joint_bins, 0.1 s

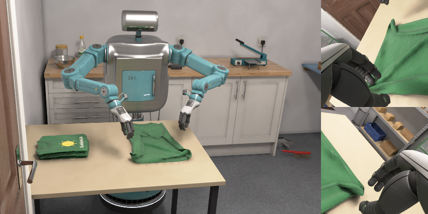R joints 82 34 -77 79 65 -51 29, 645 -132 116, 1 15 -99, 93 37 6, 30, tips 15 24 124, 21 69 125, 4 69 125. L joints 77 47 -73 96 73 -51 6, 573 167 112, 4 -6 -100, -74 67 -7, 30, tips 15 -24 124, 21 -70 126, 4 -69 126. Torso joints 275. Base. Camera 2229 -354 856, -91 22 -35, 21 98 5

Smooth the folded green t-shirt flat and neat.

127 135 130 139 132 127 125 81 128 128 128 128 128 128 128 128 128 127 131 128 133 129 127 128 80 128 128 128 128 128 128 128 128 128 128 128 128 128
